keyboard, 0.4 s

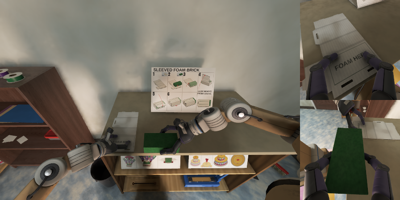R 54 457 280, -76 65 0, 0 0 100, 69, tips 0 -48 146, 0 38 147. L -153 532 338, 33 64 70, 90 0 -44, 66, tips 0 42 146, 0 -41 147. Base. Camera 548, 0 62 79, 100 0 0

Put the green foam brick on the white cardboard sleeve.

R> x3 L> a14 s39 q1 x1
